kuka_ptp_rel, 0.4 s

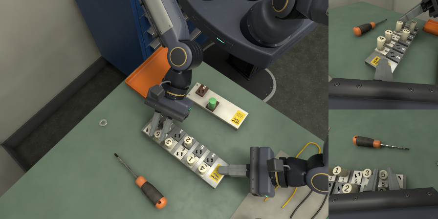R joints -22 70 36 78 77 -50 83, 567 207 65, 65 24 -72, 35 -94 0, 20. L joints 59 40 16 91 47 55 47, 496 389 36, 58 -66 -48, -75 -66 -1, 0. Torso joints 450. Camera 671 431 737, -22 -36 -91, -77 63 -7

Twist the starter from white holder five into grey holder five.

R: PTP_REL {A1 7.29, A2 -1.55, A3 2.69, A4 2.74, A5 3.83, A6 12.76, A7 -20.08}
R: GRIP(0.0)
L: PTP_REL {A1 0.02, A2 -0.05, A3 0.01, A4 0.06, A5 0.01, A6 -0.01, A7 -0.04}
L: GRIP(0.1)
